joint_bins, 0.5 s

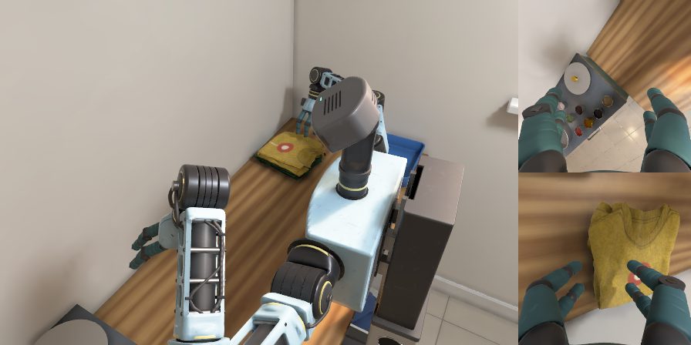R joints 70 82 -73 47 111 -94 -115, 388 -618 94, 9 37 -92, 14 91 38, 60, tips 18 -38 131, 19 38 131, -19 38 131, -19 -38 131. L joints 169 82 -106 128 119 -115 85, 298 310 401, 42 3 -91, -75 -56 -37, 112, tips 19 66 131, 19 -66 131, -19 -66 131, -19 67 131. Torso joints 627. Base. Camera -82 653 987, 37 -68 -63, -89 -45 -4

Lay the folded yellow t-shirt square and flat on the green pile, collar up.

130 146 131 164 117 133 147 177 128 123 128 128 133 128 128 133 128 128 123 128 128 128 128 128 128 128 128 255 128 128 128 128 128 128 128 128 128 128 128 128 128 128 128 128
